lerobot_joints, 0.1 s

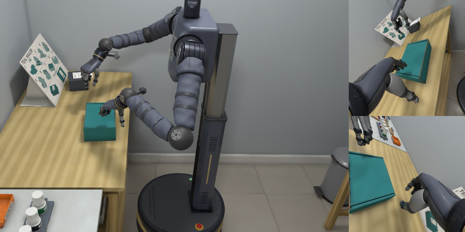R joints 37 49 -51 108 61 -50 -3, 518 -147 973, 9 10 -99, 66 74 14, 20, tips 15 22 124, 15 71 125, 6 44 74, -10 40 66, -21 39 59. L joints 8 50 -36 130 43 -56 7, 380 124 947, 3 -11 -99, -67 73 -10, 94, tips 15 8 124, 21 -101 125, 4 -101 126, -13 -102 122, -28 -101 104. Torso joints 811. Base. Camera 287 1528 1880, -11 -83 -54, -99 8 7
{"right_j1.pos": 36.8, "right_j2.pos": 49.5, "right_j3.pos": -50.7, "right_j4.pos": 108.5, "right_j5.pos": 60.6, "right_j6.pos": -49.5, "right_j7.pos": -3.2, "right_grip.pos": 21, "right_thumb_x.pos": 14.9, "right_thumb_y.pos": 22.2, "right_thumb_z.pos": 124.2, "right_index_x.pos": 15.1, "right_index_y.pos": 71.2, "right_index_z.pos": 125.2, "right_middle_x.pos": 6.1, "right_middle_y.pos": 43.5, "right_middle_z.pos": 74.2, "right_ring_x.pos": -9.8, "right_ring_y.pos": 39.9, "right_ring_z.pos": 65.7, "right_little_x.pos": -21.0, "right_little_y.pos": 38.8, "right_little_z.pos": 59.1, "left_j1.pos": 8.2, "left_j2.pos": 49.6, "left_j3.pos": -36.4, "left_j4.pos": 130.4, "left_j5.pos": 42.9, "left_j6.pos": -56.4, "left_j7.pos": 6.6, "left_grip.pos": 98, "left_thumb_x.pos": 15.3, "left_thumb_y.pos": 7.6, "left_thumb_z.pos": 124.4, "left_index_x.pos": 21.0, "left_index_y.pos": -101.4, "left_index_z.pos": 125.2, "left_middle_x.pos": 4.2, "left_middle_y.pos": -100.9, "left_middle_z.pos": 125.8, "left_ring_x.pos": -12.5, "left_ring_y.pos": -101.6, "left_ring_z.pos": 121.6, "left_little_x.pos": -27.5, "left_little_y.pos": -101.2, "left_little_z.pos": 104.0, "t1.pos": 810.8, "forward.pos": 0.0, "left.pos": 0.0, "turn_left.pos": 0.0}

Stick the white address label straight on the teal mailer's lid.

{"right_j1.pos": 36.8, "right_j2.pos": 49.6, "right_j3.pos": -50.6, "right_j4.pos": 108.6, "right_j5.pos": 60.5, "right_j6.pos": -49.6, "right_j7.pos": -2.8, "right_grip.pos": 21, "right_thumb_x.pos": 14.7, "right_thumb_y.pos": 22.0, "right_thumb_z.pos": 124.3, "right_index_x.pos": 15.0, "right_index_y.pos": 70.9, "right_index_z.pos": 125.2, "right_middle_x.pos": 6.2, "right_middle_y.pos": 43.5, "right_middle_z.pos": 75.0, "right_ring_x.pos": -9.9, "right_ring_y.pos": 40.0, "right_ring_z.pos": 65.5, "right_little_x.pos": -20.7, "right_little_y.pos": 38.8, "right_little_z.pos": 59.1, "left_j1.pos": 11.6, "left_j2.pos": 55.8, "left_j3.pos": -37.5, "left_j4.pos": 125.4, "left_j5.pos": 59.1, "left_j6.pos": -48.5, "left_j7.pos": -9.1, "left_grip.pos": 98, "left_thumb_x.pos": 15.3, "left_thumb_y.pos": 7.7, "left_thumb_z.pos": 124.5, "left_index_x.pos": 21.0, "left_index_y.pos": -101.0, "left_index_z.pos": 125.1, "left_middle_x.pos": 4.2, "left_middle_y.pos": -100.4, "left_middle_z.pos": 125.7, "left_ring_x.pos": -12.5, "left_ring_y.pos": -101.8, "left_ring_z.pos": 121.5, "left_little_x.pos": -27.5, "left_little_y.pos": -101.4, "left_little_z.pos": 103.9, "t1.pos": 810.8, "forward.pos": 0.0, "left.pos": 0.0, "turn_left.pos": 0.0}
